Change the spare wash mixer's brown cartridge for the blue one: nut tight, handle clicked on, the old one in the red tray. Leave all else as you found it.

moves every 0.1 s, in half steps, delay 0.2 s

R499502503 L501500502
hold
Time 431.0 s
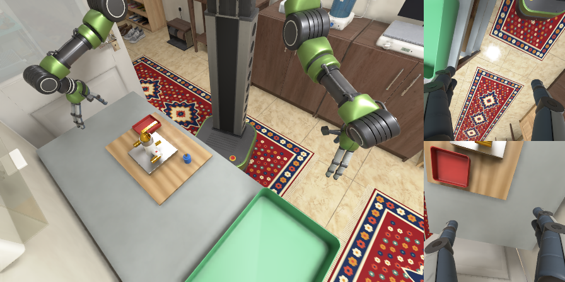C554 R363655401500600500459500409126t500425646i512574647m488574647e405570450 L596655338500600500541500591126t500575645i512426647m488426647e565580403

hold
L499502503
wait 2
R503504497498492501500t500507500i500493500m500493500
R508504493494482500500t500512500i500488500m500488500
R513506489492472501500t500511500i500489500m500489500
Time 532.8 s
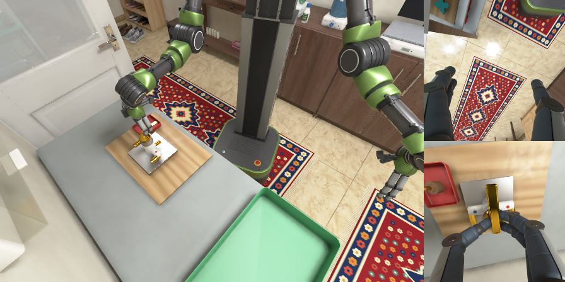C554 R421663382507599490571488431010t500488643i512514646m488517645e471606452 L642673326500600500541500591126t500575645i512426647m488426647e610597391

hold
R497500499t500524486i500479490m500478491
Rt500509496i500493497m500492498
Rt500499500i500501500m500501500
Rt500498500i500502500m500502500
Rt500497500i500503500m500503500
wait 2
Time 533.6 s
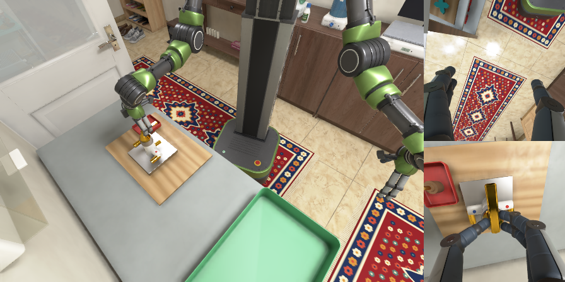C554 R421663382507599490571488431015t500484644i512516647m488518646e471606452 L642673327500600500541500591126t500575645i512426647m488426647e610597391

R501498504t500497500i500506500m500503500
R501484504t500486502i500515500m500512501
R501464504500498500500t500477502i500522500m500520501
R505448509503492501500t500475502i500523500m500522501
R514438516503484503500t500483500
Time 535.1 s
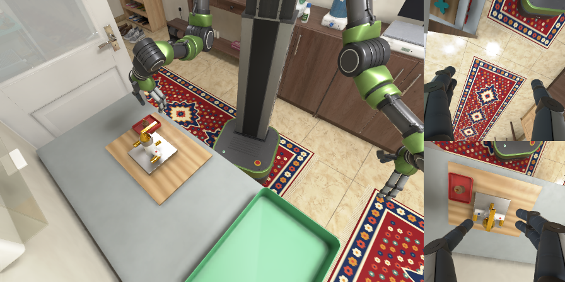C554 R433640395501600499592499460074t500454645i512545647m488545647e481613464 L642673327500600500541500591126t500575645i512426647m488426647e610597391

hold
hold
hold
hold
hold
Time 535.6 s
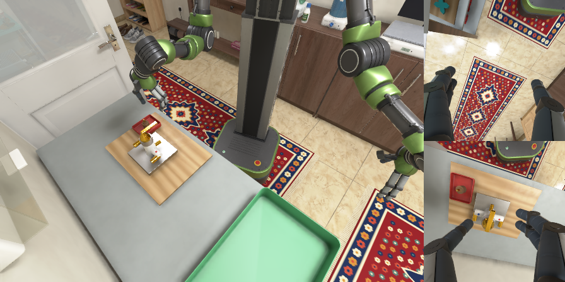C554 R434640396500600500593500463074t500454645i512545647m488545647e481613465 L642673327500600500541500591126t500575645i512426647m488426647e610597391

hold
hold
hold
hold
hold
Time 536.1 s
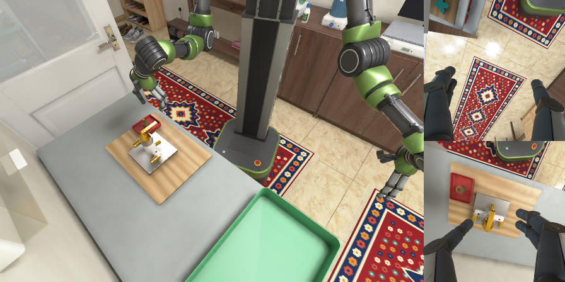C554 R434640396500600500593500463074t500454645i512545647m488545647e481613465 L642673327500600500541500591126t500575645i512426647m488426647e610597391

done
